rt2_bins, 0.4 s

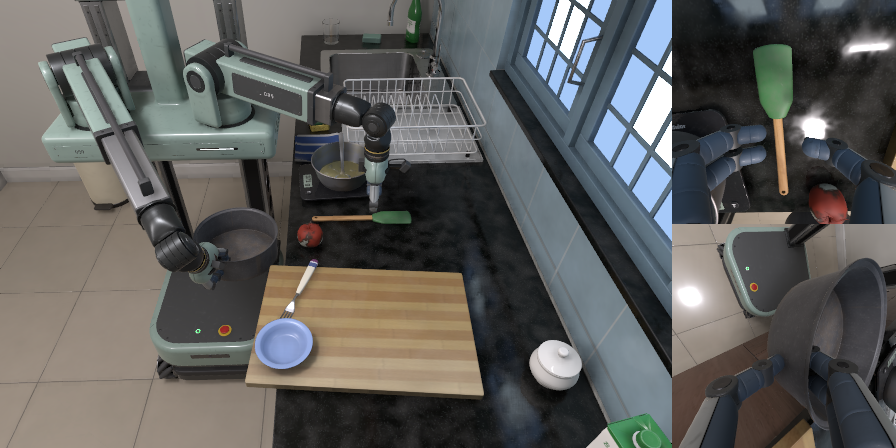R 432 174 856, -54 10 -84, -81 22 55, 0, tips 0 -8 143, 12 9 147, -12 9 146. L 262 556 915, -3 0 -100, 99 -12 -3, 34, tips 0 26 129, 12 -25 130, -12 -25 131. Camera 1162 439 1689, -73 2 -69, 3 100 -1

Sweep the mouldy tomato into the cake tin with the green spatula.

0 128 135 106 127 128 128 255 128 128 128 128 128 128 128 128 128 122 120 102 128 127 134 185 128 128 128 128 128 128 128 128 128
